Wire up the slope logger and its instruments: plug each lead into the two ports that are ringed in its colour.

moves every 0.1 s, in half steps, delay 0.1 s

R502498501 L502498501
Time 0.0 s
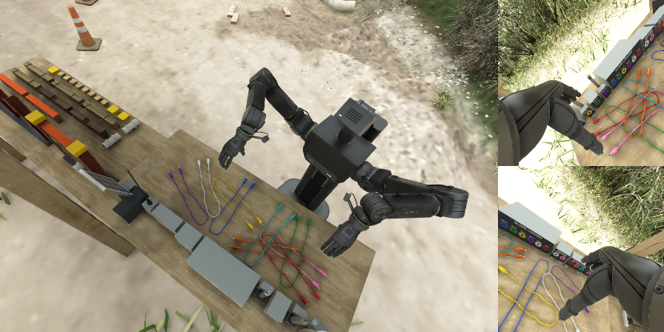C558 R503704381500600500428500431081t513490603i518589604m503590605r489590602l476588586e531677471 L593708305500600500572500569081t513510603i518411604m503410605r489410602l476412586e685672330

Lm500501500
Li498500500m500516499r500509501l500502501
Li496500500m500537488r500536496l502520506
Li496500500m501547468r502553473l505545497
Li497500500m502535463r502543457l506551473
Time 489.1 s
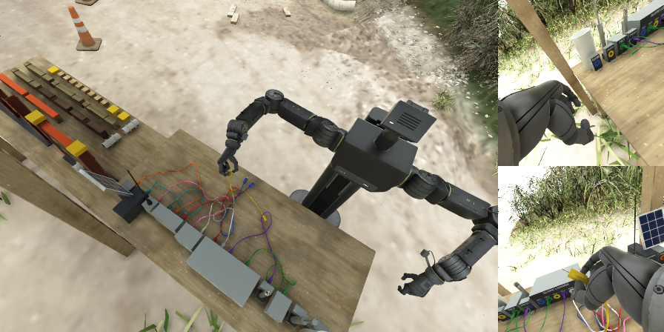C558 R499710368538551423410500456003t514528589i515549591m506538553r492536547l482535543e547705471 L676753275479596516562500578016t514480590i514441592m505464562r492466555l482467550e761707329

R460366542485502493500
R463366539493506496500
R467362538496512499500
R470360535497520500500
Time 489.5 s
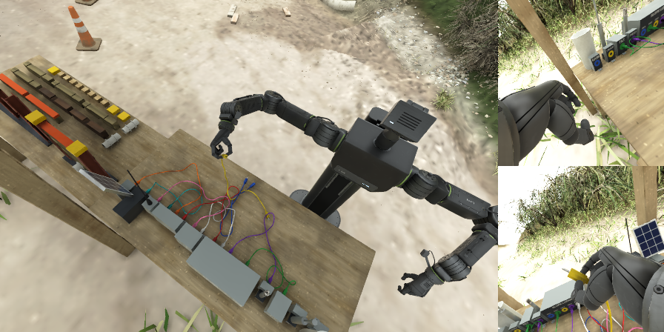C558 R492686375538543418409500458003t514528589i515549591m506538553r492536547l482535543e544703467 L676753275480597516562500578016t514480590i514441592m505464562r492466555l482467550e761707329

R472360532497528500500
R474360530496534499500
R478358529491536498500
R481358525487536497500
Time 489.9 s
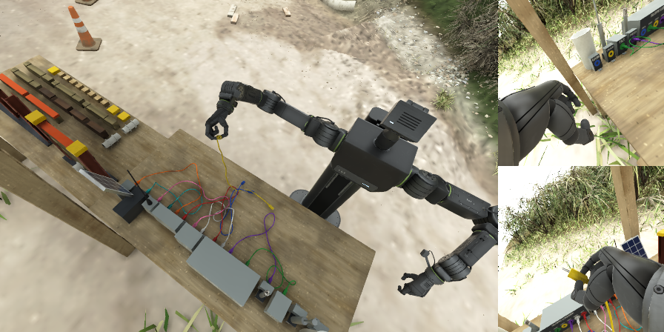C558 R487664380525541412404500473003t514528589i515549591m506538553r492536547l482535543e540698462 L676753275480597516562500578016t514480590i514441592m505464562r492466555l482467550e761707329

R484358521480530496500
R487358518473524498500
R490358515466516497500
R491358513459510496500
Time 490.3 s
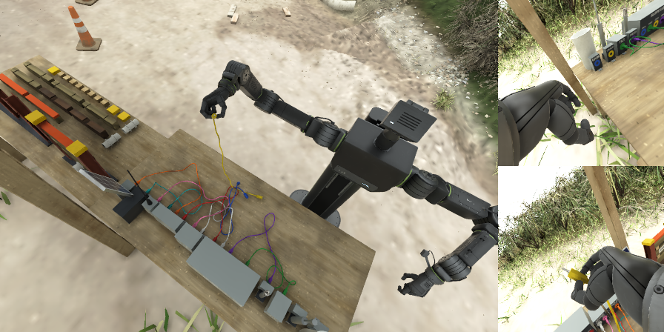C558 R483641382513530405401500487003t514528589i515549591m506538553r492536547l482535543e536690454 L676753275480597516562500578016t514480590i514441592m505464562r492466555l482467550e761707329

R492358512454506495500e489450458
R494358510451502495500e495446464
R495358509450502496500e497444463
R495360509450502496500e497444458
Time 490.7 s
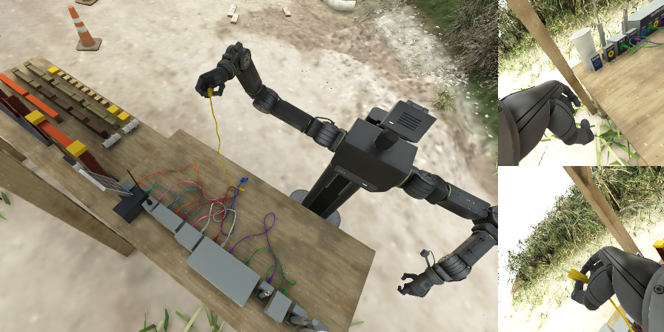C558 R482618384512505401401500488003t514528589i515549591m506538553r492536547l482535543e534682448 L676753275480597516562500578016t514480590i514441592m505464562r492466555l482467550e761707329

R495372509453502496500
R496386507459500496500
R498408506466500497500
R499428507473500498500
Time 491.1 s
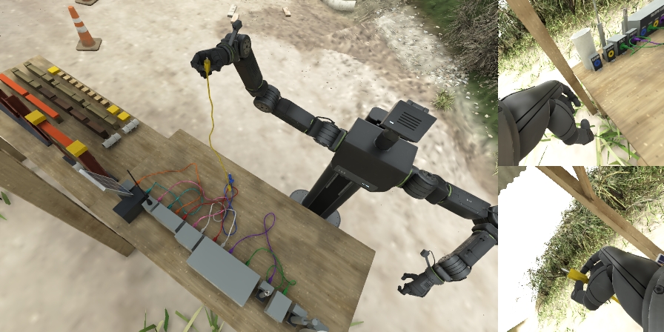C558 R481599385512482402401500488003t514528589i515549591m506538553r492536547l482535543e534674441 L676753275480597516562500578016t514480590i514441592m505464562r492466555l482467550e761706329

R500454506482502500500
hold
hold
R502496501498500499500
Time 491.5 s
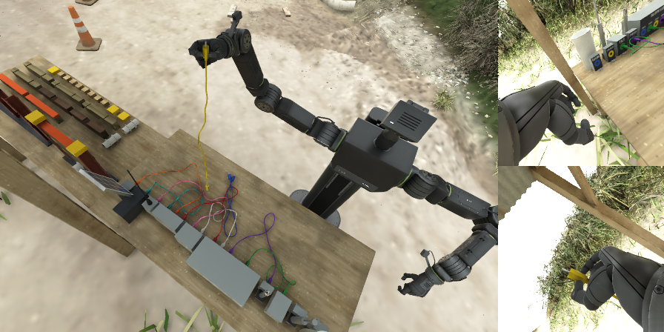C558 R480593385511475404401500489003t514528589i515549591m506538553r492536547l482535543e534671439 L676753275479597516562500578016t514480590i514441592m505464562r492466555l482467550e761706329

hold
hold
hold
hold
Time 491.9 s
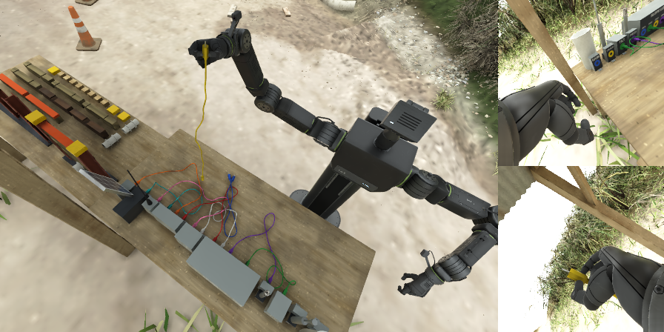C558 R480593385511474404401500489003t514528589i515549591m506538553r492536547l482535543e534671439 L676753275480597516562500578016t514480590i514441592m505464562r492466555l482467550e761706329

hold
hold
hold
hold
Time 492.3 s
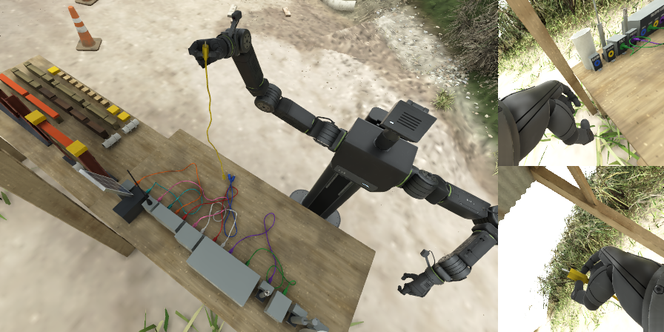C558 R480593385511474404401500489003t514528589i515549591m506538553r492536547l482535543e534671439 L676753275480597516562500578016t514480590i514441592m505464562r492466555l482467550e761706329

hold
hold
hold
hold
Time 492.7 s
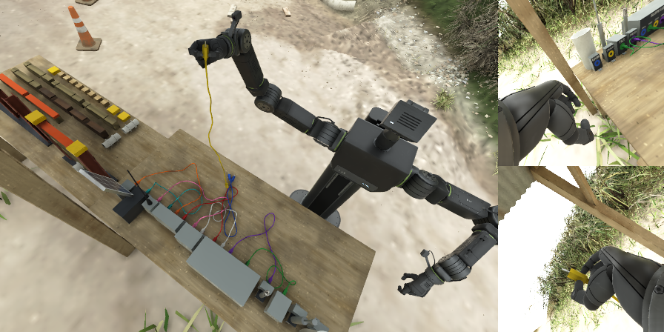C558 R480593385511474404401500489003t514528589i515549591m506538553r492536547l482535543e534671439 L676753275480597516562500578016t514480590i514441592m505464562r492466555l482467550e761706329

R509518489507500501500
R518540476516500503500
R530572457529500504500
R538594441539500504500
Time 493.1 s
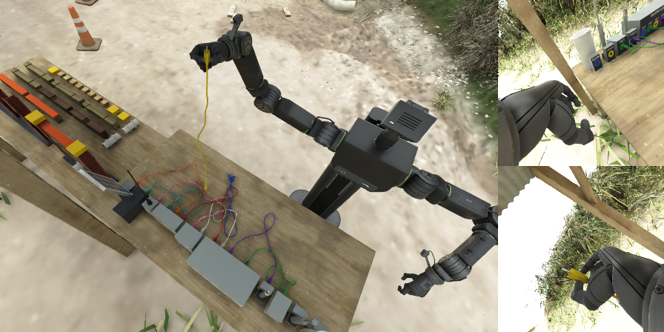C558 R482598382511481402401500489003t514528589i515549591m506538553r492536547l482535543e534674440 L676753275480597516562500578016t514480590i514441592m505464562r492466555l482467550e761706329

R543608432544500504500
R547614427549500505500
R547618427549498505500
R549618426549498505500e501522517
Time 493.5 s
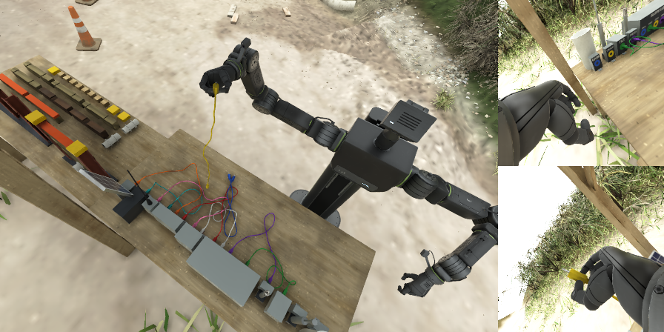C558 R489617370511505401401500489003t514528589i515549591m506538553r492536547l482535543e533681444 L676753275480597516562500578016t514480590i514441592m505464562r492466555l482467550e761706329

R547618424549498505500
R546618426549498505500
R546618426550500504500
R546618426551500505500
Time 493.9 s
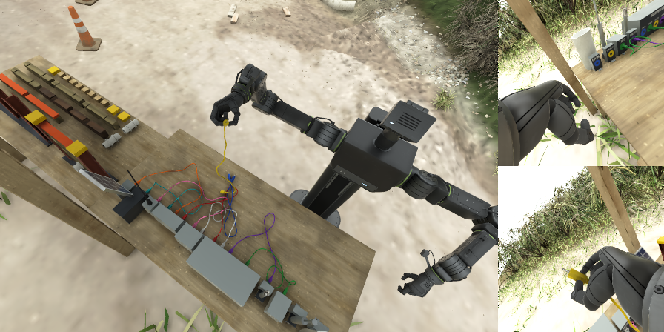C558 R496636358510531405401500489003t514528589i515549591m506538553r492536547l482535543e533683445 L676753275480597516562500578016t514480590i514441592m505464562r492466555l482467550e761707329

R547618427549500505500
R546620429549498505500
R544624435546498505500
R541628440543498503500
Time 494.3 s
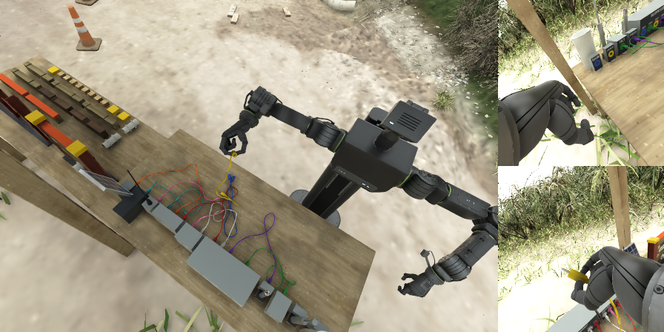C558 R503656347509555417401500489003t514528589i515549591m506538553r492536547l482535543e532684442 L676753275480597516562500578016t514480590i514441592m505464562r492466555l482467550e761707329

R537634448537500503500e493508486
R535636454528500501500e495512493
R533640459520500501500
R530642465513500498500
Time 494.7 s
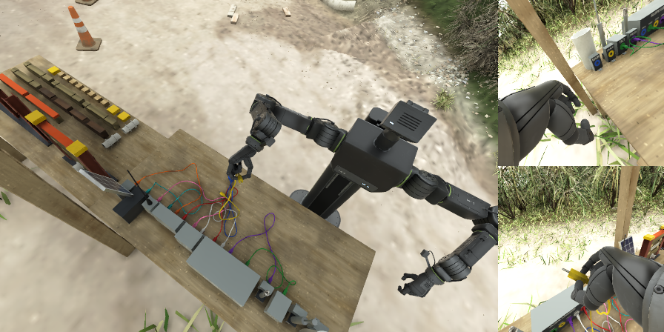C558 R508678339508568427401500489003t514528589i515549591m506538553r492536547l482535543e531686440 L676753275479596516562500578016t514480590i514441592m505464562r492466555l482467550e761707329

R530644468508498494500
R529644470505498488500
R529644470504500480500
R529644467504500471500
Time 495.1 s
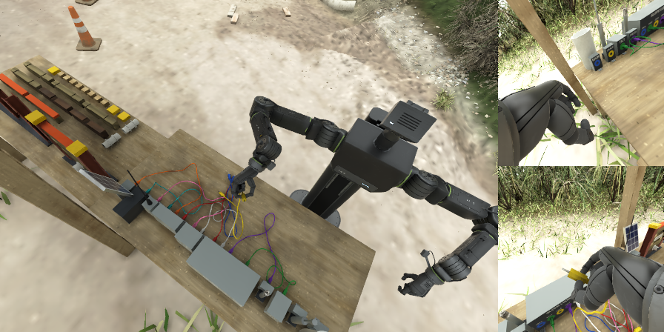C558 R513701334512571430401505489003t514528589i515549591m506538553r492536547l482535543e530691440 L676753275479596516562500578016t514480590i514441592m505464562r492466555l482467550e761707329

R529644467506502466500e491518474
R529644467509504463500e489516467
R528644468513510466500e488510453
R528644468519514472500
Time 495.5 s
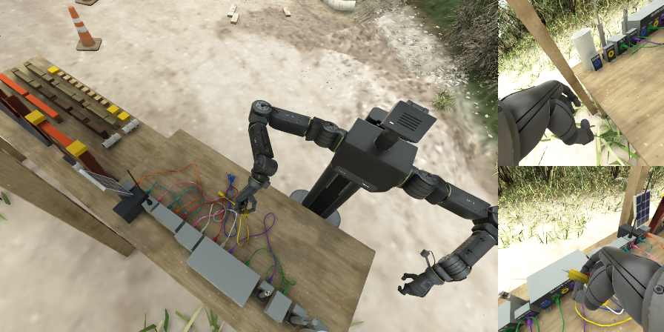C558 R518724328524570433403524492003t514528589i515549591m506538553r492536547l482535543e528694436 L676753275479596516562500578016t514480590i514441592m505464562r492466555l482467550e761707329

R528642468527520481500
R529642467533524486500
R529642467536530492500
R526640467537534497500
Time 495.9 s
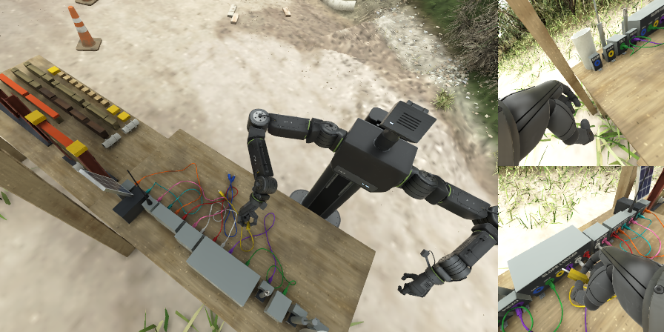C558 R522747323523578442406534508003t514528589i515549591m506538553r492536547l482535543e527696422 L676753275480597516562500578016t514480590i514441592m505464562r492466555l482467550e761707329

R519638466536538502500e508534366
R512634465534540506500e517538364
R499630465532542509500e528536360
R489622464528542511500e539536364
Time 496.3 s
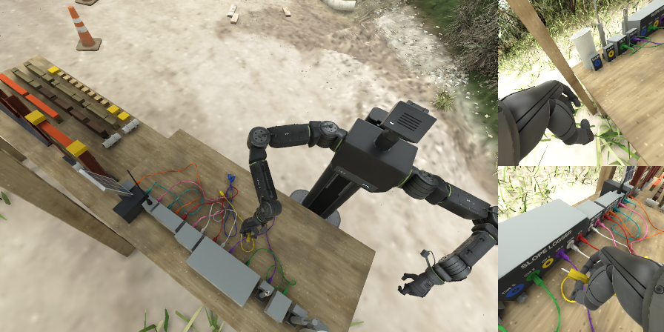C558 R524770318511588454410528533003t514528589i515549591m506538553r492536547l482535543e529702401 L676753275479597516562500578016t514480590i514441592m505464562r492466555l482467550e761707329

R482604466523538510500e545536372
R479582466519532509500e548530390
R481556470515526507500e545524409
R483536474512520505500e539518431
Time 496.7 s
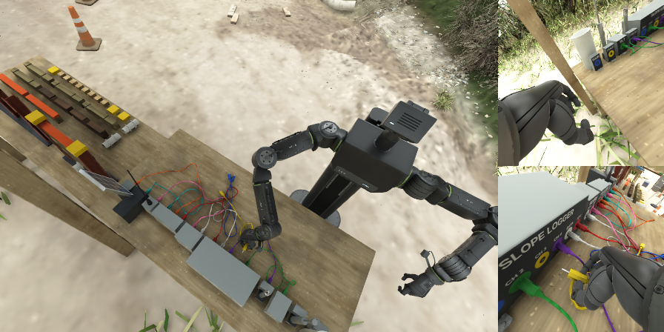C558 R521785312499593464417519553003t514528589i515549591m506538553r492536547l482535543e536707383 L676753275479596516562500578016t514480590i514441592m505464562r492466555l482467550e761707329

R484518481507514504500e529512451
R488506487t503522486i505478485
R492500493502504501500
R497500497
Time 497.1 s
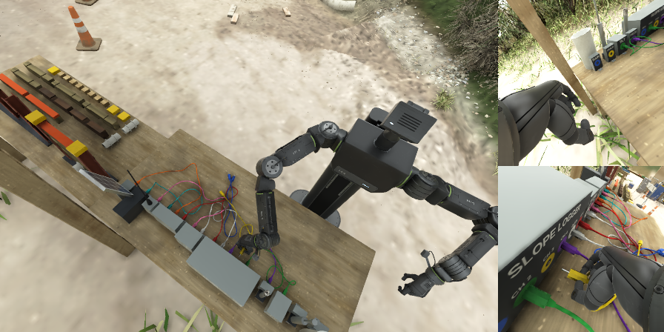C558 R518787309495595468420516558003t514528590i515549591m506538553r492536547l482535543e539708377 L676753275479596516562500578016t514480590i514441592m505464562r492466555l482467550e761707330

hold
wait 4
R499498504
hold
hold
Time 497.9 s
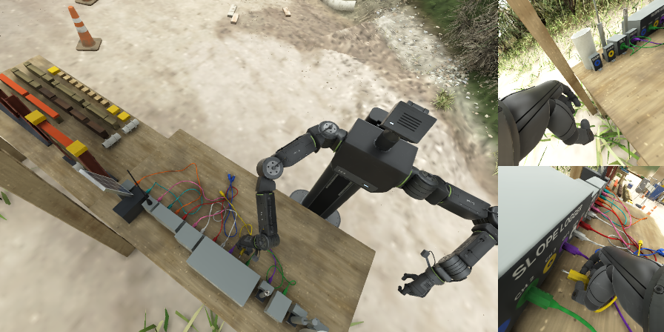C558 R518787309495595468420516558003t513528590i515549591m506538553r492536547l482535543e539708377 L676753275479596516562500578016t514480590i514441592m505464562r492466555l482467550e761707329

hold
R499498502
R497498497497504503500
R494498492495506503500
R494498489493510505500
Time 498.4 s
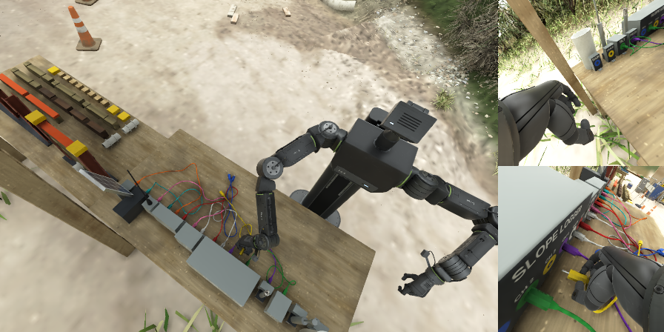C558 R518787309494594467421516559003t513528590i515549591m506538553r492536547l482535543e540709376 L676753275479596516562500578016t514480590i514441592m505464562r492466555l482467550e761707329

R492498488492510506500
R492498488
R491498489
R491498489
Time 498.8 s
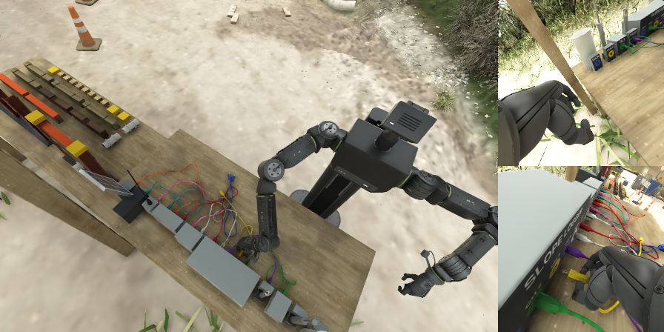C558 R516787306490593464423516562003t513528590i515549591m506538553r492536547l482535543e541710375 L676753275479596516562500578016t514480590i514441592m505464562r492466555l482467550e761707329

R492500491
R492500491
R494500492
R494498495
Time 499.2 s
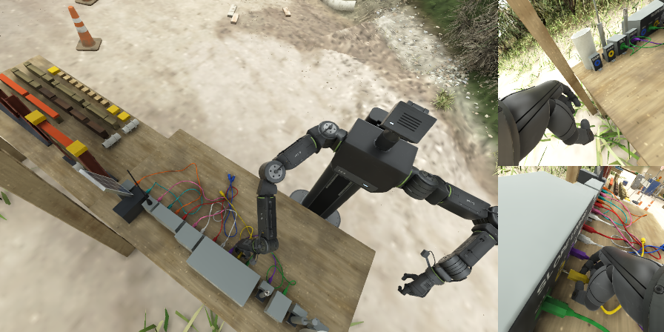C558 R515787304490593464423516562003t513528590i515549591m506538553r492536547l482535543e542711373 L676753275479596516562500578016t514480590i514441592m505464562r492466555l482467550e761707330

hold
hold
hold
hold
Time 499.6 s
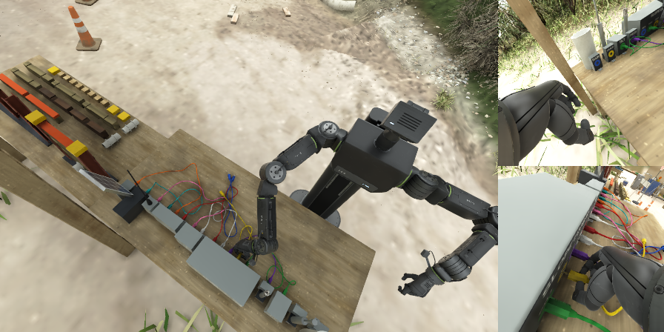C558 R515787304490593464423516562003t512528590i515549591m506538553r492536547l482535543e543711373 L676753275479596516562500578016t514480590i514441592m505464562r492466555l482467550e761707329

R498500499
R495500496
R494498492
R494498489
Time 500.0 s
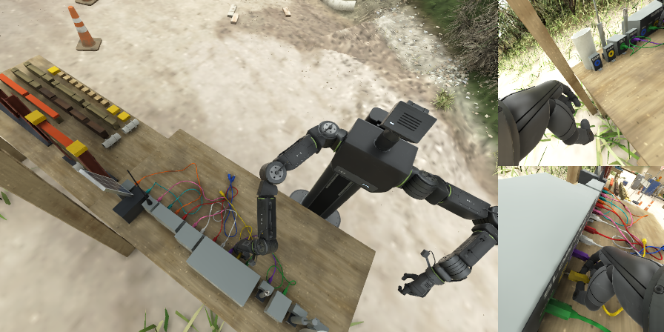C558 R514787303490593464423516562003t512528590i515549591m506538553r492536547l482535543e543711372 L676753275479596516562500578016t514480590i514441592m505464562r492466555l482467550e761707329

R495498488
R495500488
R493498486
R492498485
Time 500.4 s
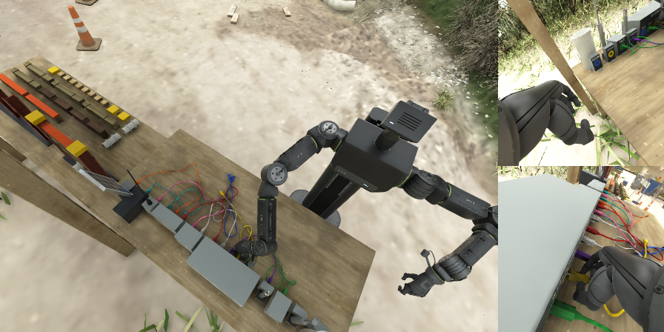C558 R514787302490593464424516563003t511529589i515550591m506538553r492536547l482535543e544712371 L676753275479596516562500578016t514480590i514441592m505464562r492466555l482467550e761707329

R492498482t508522486i506477483
R492500482
R493500486t508521486
hold
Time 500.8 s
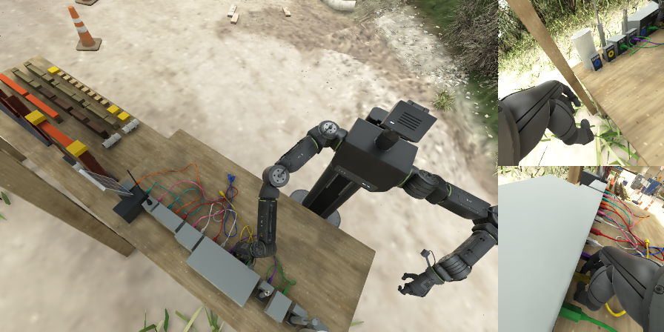C558 R513787301490593464424516563003t511529589i515550592m506538553r492536547l482535543e546713369 L676753275479596516562500578016t514480590i514441592m505464562r492466555l482467550e761707329

hold
hold
hold
R497498497 L477504509
R499498502 L452510516500502500500
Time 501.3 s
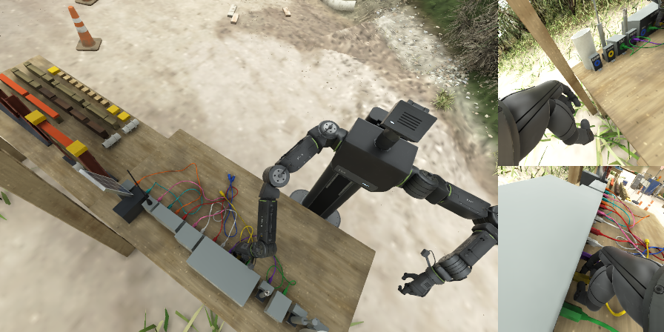C558 R513787301490593464424516563003t511529589i515550592m506538553r492536547l482535543e546713369 L676753275479596516562500578016t514480590i514441592m505464562r492466555l482467550e761707329

R499498504 L415518527502504501500
R500498506 L389522533502506501500
L374524536503506503500
Rt504517490i504482488 L365524539500508503500
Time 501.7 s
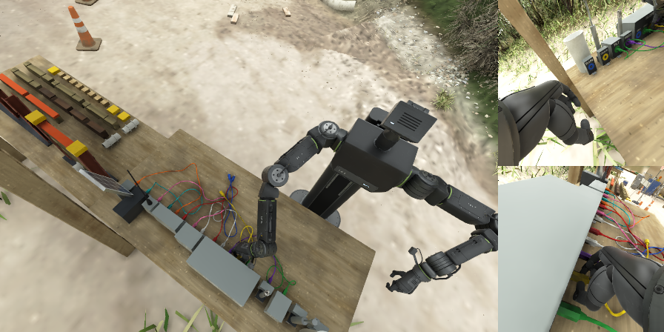C558 R513787301490593464423516562003t512528589i515549592m506538553r492536547l482535543e545712370 L661756279480596518564499577016t514480590i514441592m505464562r492466555l482467550e754702317

Rt501506497i501493497 L364526541502508504500
Rt500499500i500500501 L363526542e380466388
Rt500499500i500501500 L364526544502506504500e365474396
R499500502t500498499i500501499 L366526548500506503500
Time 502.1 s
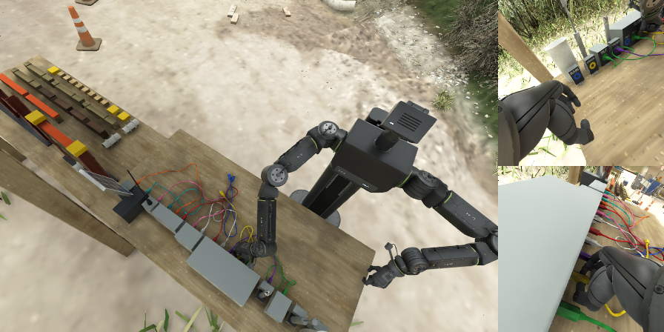C558 R513787301490593464423516562006t511527590i515551593m506538553r492536547l482535543e545712370 L640761285479596519567500574016t514480590i514441592m505464562r492466555l482467550e737697299

Rt500498499i500501499 L368526555500506503500
R500496503t500495500i499505499m500500501r500499501l500500501 L369526559502506504500
R503484505t502495501i499506500m500499505l501498502 L371526566502506504500e357520448
R506466511t502498501i499506500m500498506r500498505l500499504 L375526571502506504500e357524461
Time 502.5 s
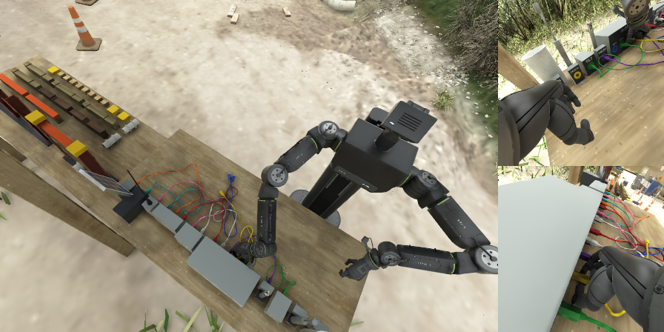C558 R513787301490593464423515562012t511522589i515555591m506537555r492535548l482534544e545712370 L619765293479595521570500572016t514480590i514441592m505464562r492466555l482467550e715698287

R514446523t503500501i500504500m500499506r500499504l500499503e475454526 L381526579500508503500
R524432539t502498501i500503500m500500505e468428533 L386526586500506503500
R532430557500492500500t501498500i500501500r500500502l500500503e460422550 L392526591502506504500
R538436570503482500500e459424562 L395526594502506504500
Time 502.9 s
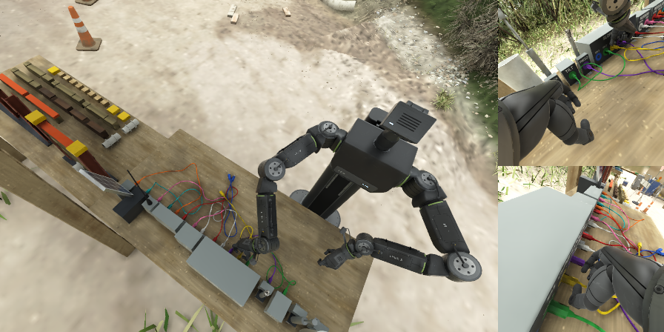C558 R516778305490593464423516561015t514520591i514559592m506536562r492534552l482533547e540702376 L601770305479595523572500569016t514480590i514441592m505464562r492466555l482467550e693703283

R533450571503468500500r500500502e460438571 L398526597503506503500
R528462569504458501500l501500501e464448575 L401528599502506501500
R520470565504452501500r500500502 L402528601502506501500
R519476564506450502500 L405526600500506503500
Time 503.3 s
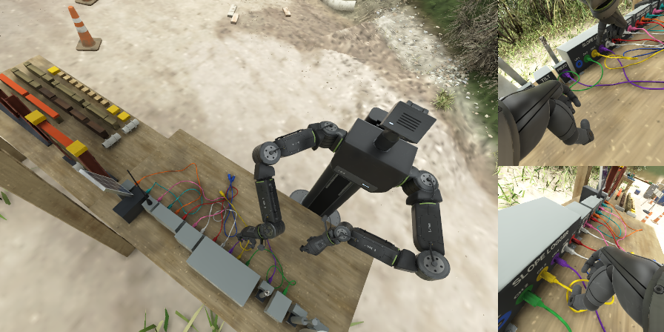C558 R520771316496593464412514546015t514520590i514559592m506537562r492534554l482533549e533693388 L584774320479595525575499566016t514480590i514441592m505464562r492466555l482467550e672709286

R516476564506450502500l500500501 L416524588502506504500e398538544
R514478563506448502500 L427520575
R514478563505448504500 L444514555500504503500
R514480563505448504500 L459510538
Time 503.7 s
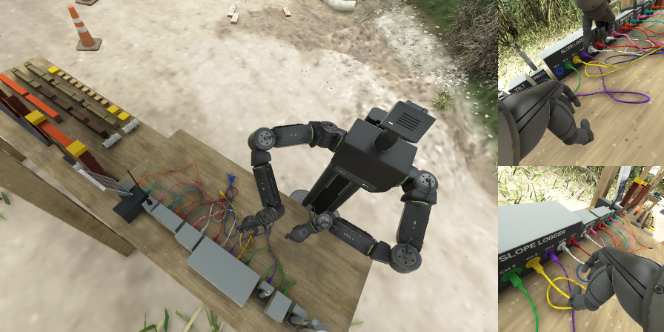C558 R522767326504594467403511520015t514520590i514559592m506537562r492534555l482533550e529689402 L571778333479594526577500564016t514480590i514441592m505464562r492466555l482467550e657715293

R516478561503448503500e485514609 L476506524
R513478561502448504500e490524616 L490502512
R513478561502448504500e496534618
R512478563502448507500e504528615
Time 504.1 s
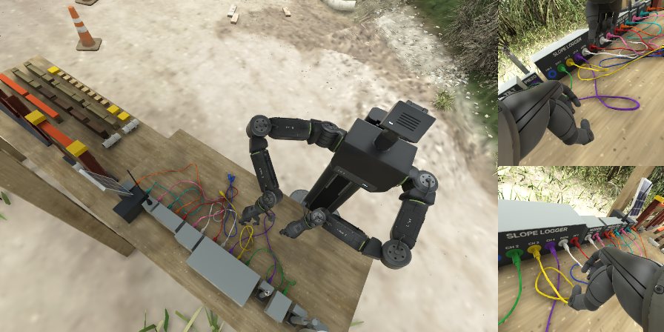C558 R524764336511595470401509492015t514520590i514559592m506537562r492534555l482533550e527692419 L568779336478594526577500564016t514480590i514441592m505464562r492466555l482467550e654716295

R513478561503450505500e510526614
R513478561500450506500e518528611
R513478561500450506500
R513478561500448506500
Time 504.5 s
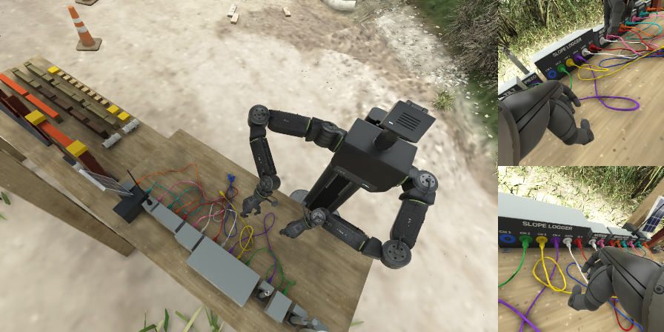C558 R526761346516595475407506465015t514520590i514559592m506537562r492534555l482533550e529696437 L568779336478594526577500564016t514480590i514441592m505464562r492466555l482467550e654716295

R514478563500448506500
R514476563500448506500
R513476561499448504500
R514478560499448504500
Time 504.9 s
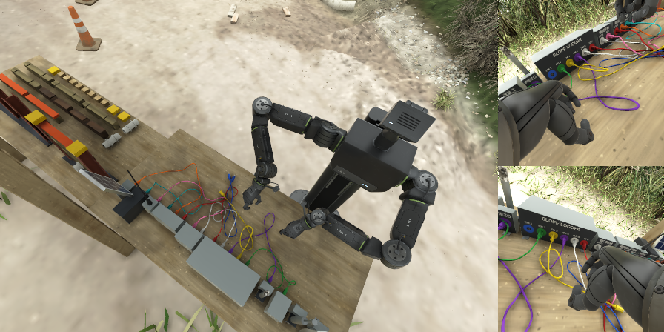C558 R528758356519596480420504440015t514520590i514559592m506537562r492534555l482533550e535700453 L568779336478594526577500564016t514480590i514441592m505464562r492466555l482467550e654716295

R514478560499448504500
R514478560498448506500
R512480553498454506500
R510484546499460504500
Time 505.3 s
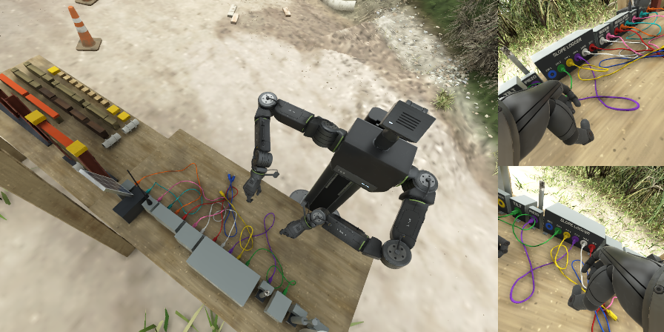C558 R529755365522596485439501421015t514520590i514559592m506537562r492534555l482533550e542704465 L568779336478594526577500564016t514480590i514441592m505464562r492466555l482467550e654716295

R510486535497470503500
R507490525499478502500
R505494515499486502500
R503496508
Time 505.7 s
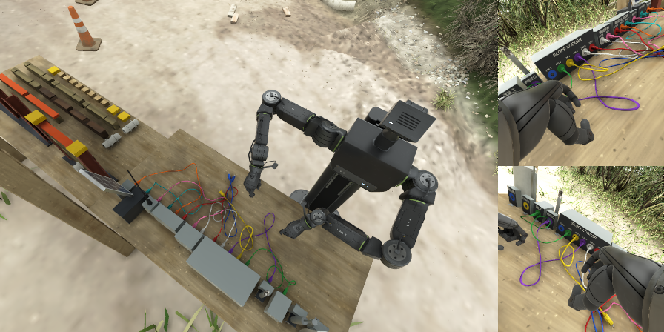C558 R530753370523596487451500413015t514520590i514559592m506537562r492534555l482533550e546706470 L568779336478594526577500564016t514480590i514441592m505464562r492466555l482467550e654716295

hold
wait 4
R506498500
hold
hold
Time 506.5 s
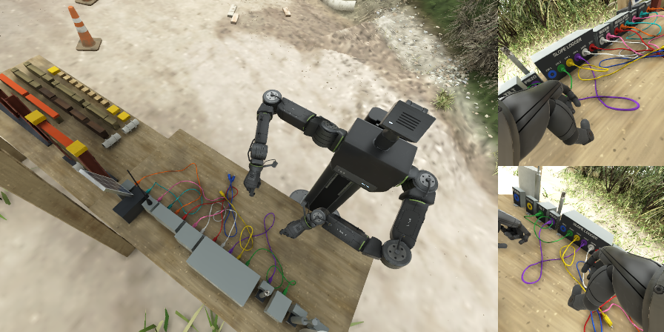C558 R530753370523597487452499412015t514520590i514559592m506537562r492534555l482533550e547706470 L568779336478594526577500564016t514480590i514441592m505464562r492466555l482467550e654716295

hold
hold
B500498500
B500492500
B501483500
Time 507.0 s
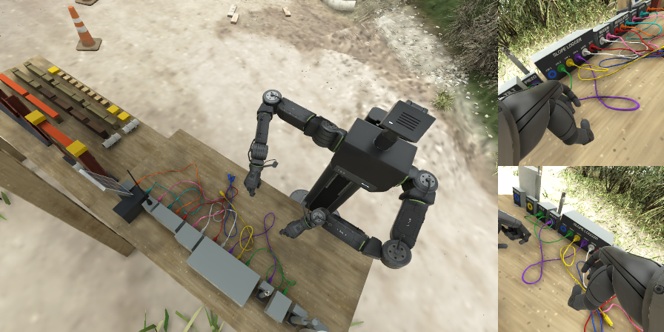C558 R530753370522597487452499412015t514520590i514559592m506537562r492534555l482533550e546706471 L568779336478594526577500564016t514480590i514441592m505464562r492466555l482467550e653716296

B501474500
B502465500
B502457499
R500500503 B503450499
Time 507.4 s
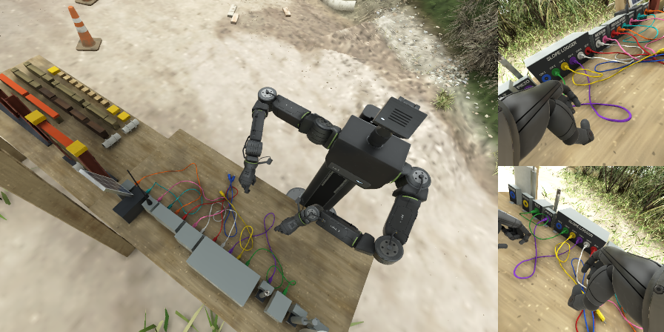C558 R521753376522597487452499412015t514520590i514559592m506537562r492534555l482533550e534706478 L558779342478594526577500564016t514480590i514441592m505464562r492466555l482467550e641716303

B502446499
B503442500
B503439500
B503437500
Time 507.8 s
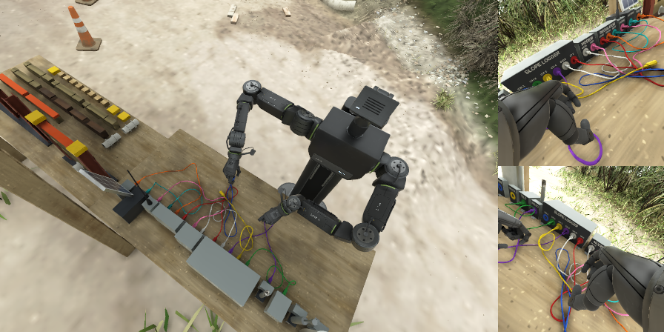C558 R501753388522597487452499412015t514520590i514559592m506537562r492534555l482533550e514706490 L538779354478594526577500564016t514480590i514441592m505464562r492466555l482467550e621716315

B503438499
B503440499
B503443499
B502447500
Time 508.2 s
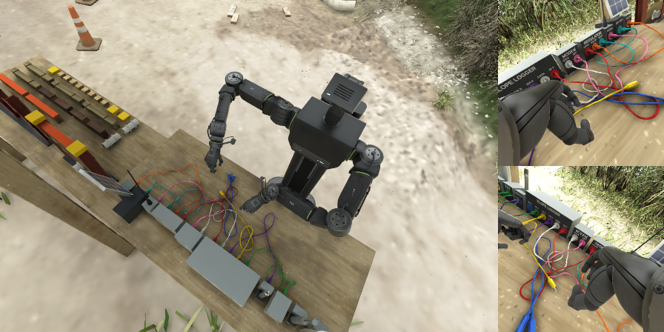C558 R478753402523597487452499412015t514520590i514559592m506537562r492534555l482533550e492706503 L516779367478594526577500564016t514480590i514441592m505464562r492466555l482467550e599716328

B502453500
B502460500
B502467499
B501476499
